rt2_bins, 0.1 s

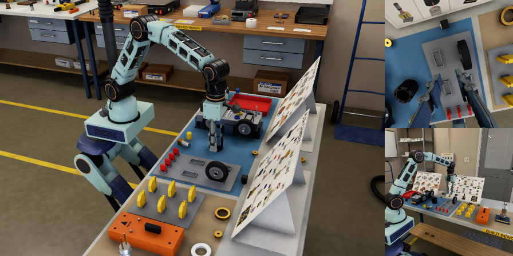R 540 -197 138, -1 1 -100, 0 -100 -1, 32. Base. Camera 877 -1221 848, -33 79 -51, 93 37 -3

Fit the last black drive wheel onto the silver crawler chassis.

0 131 117 127 128 128 128 196 128 128 128
